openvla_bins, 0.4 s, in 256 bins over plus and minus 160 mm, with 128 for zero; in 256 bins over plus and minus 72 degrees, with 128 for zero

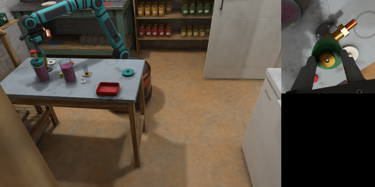R -763 -321 1613, 6 78 62, -82 -32 48, 44. Base. Camera 1674, -6 -78 -62

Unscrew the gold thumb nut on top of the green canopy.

128 128 127 128 127 127 0 128 128 128
